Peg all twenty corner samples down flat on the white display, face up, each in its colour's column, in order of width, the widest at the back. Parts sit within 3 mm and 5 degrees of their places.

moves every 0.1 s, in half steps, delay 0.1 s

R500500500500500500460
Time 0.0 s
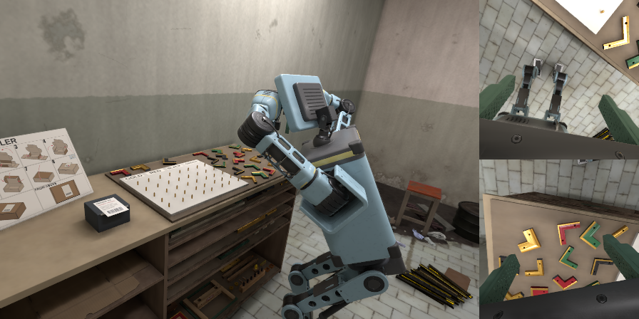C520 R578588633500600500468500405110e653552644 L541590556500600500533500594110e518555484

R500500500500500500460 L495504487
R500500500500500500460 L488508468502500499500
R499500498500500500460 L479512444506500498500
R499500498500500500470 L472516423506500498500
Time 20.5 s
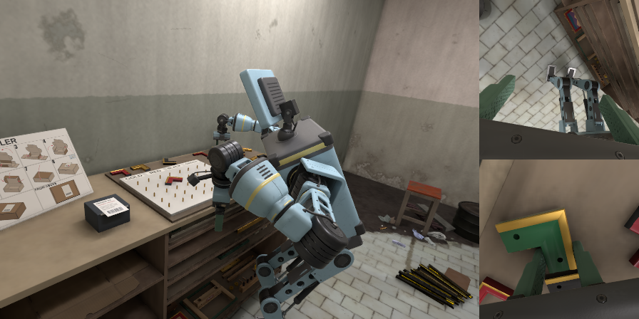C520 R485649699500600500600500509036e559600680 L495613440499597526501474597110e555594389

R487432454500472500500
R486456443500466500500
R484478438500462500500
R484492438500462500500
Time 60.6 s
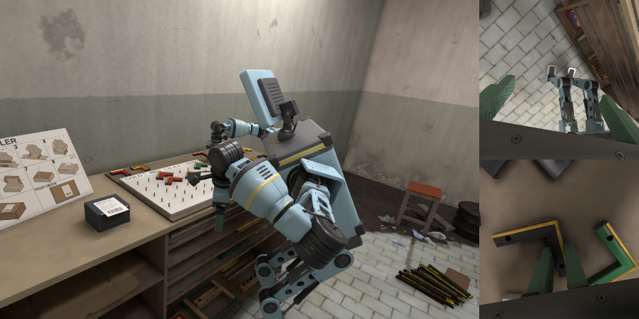C520 R479654654500600500592500460015e552602679 L495613440499597526501474597110e555595389

R503432480500488500500
R505426462499476498500
R506442451499468498500
R505466445500464500500
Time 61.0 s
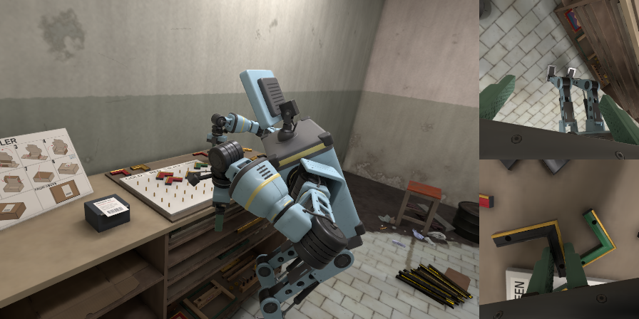C520 R480640650500600500595500469015e550600678 L495613440499597526501474597110e555595389

R509488442500462500500
R509496442500460500500e479492495
R509500442500462500500
R507500442500462500500
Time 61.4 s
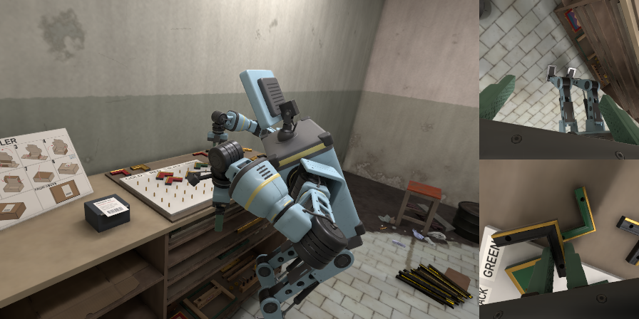C520 R481636637500600500600500496015e545599677 L495613440499597526501474597110e555595389

R507502442500462500500
R507500442500462500500
R509500442499462498500
R508500440499462498500
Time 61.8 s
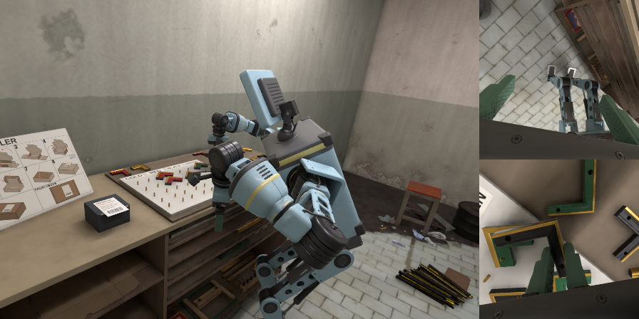C520 R483636625500600500597500525015e539599675 L495613440499597526501474597110e555595389

R507500442498462501500
R509500442498462501500
R509500442500462500500
R507500442500462500500
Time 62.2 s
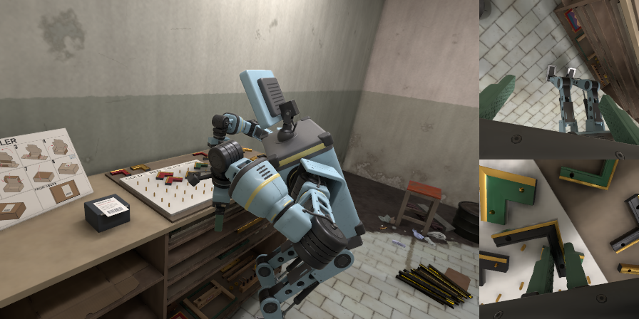C520 R484636612500600500586500552015e531599671 L495613440499597526501474597110e555595389

R507502442500462500500e458496473
R509502442500462500500e461492474
R509500442500462500500
R509498442500462500500
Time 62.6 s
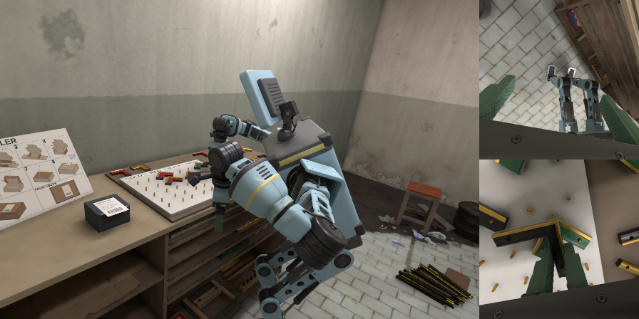C520 R486636599500600500567500574015e521599665 L495613440499597526501474597110e554595389

R509500442499462498500
R507500442497462499500
R507502442498462501500
R506506440500462500500
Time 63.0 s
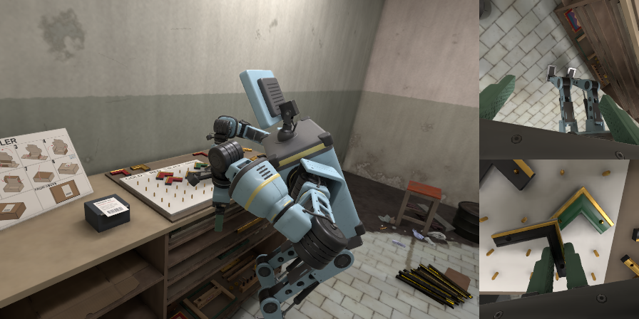C520 R488636586501600500543500590015e512599657 L495613440499597526501474597110e554595389

R507512442500464500500
R507518442500464500500
R509520443500464500500
R509518448500466500500
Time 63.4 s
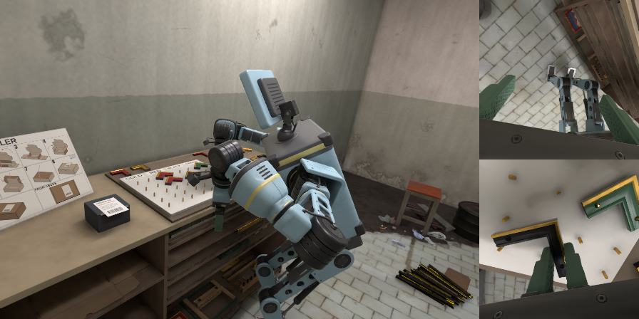C520 R489638574500600500516500599015e503600647 L495613440499597526501474597110e554595389

R506512459498472501500
R502506471498482501500
R501502485500490500500
hold
